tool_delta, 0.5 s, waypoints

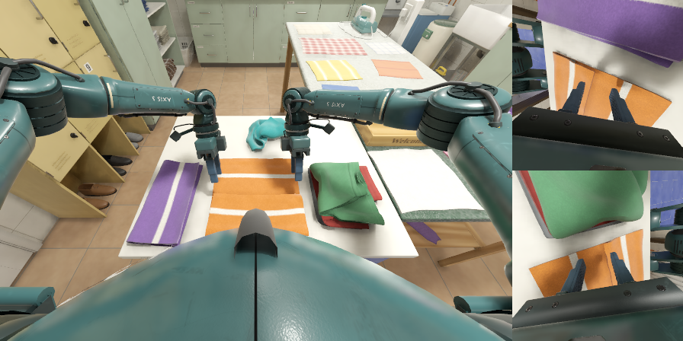R 123 451 348, 8 89 -46, 1 -46 -89, 46. L -122 454 344, 10 88 -46, 1 46 89, 46. Base. Head 0 52. Camera 1332, 0 78 62, 100 0 0

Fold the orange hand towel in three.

R496445467531487501500 L488556468470500503500
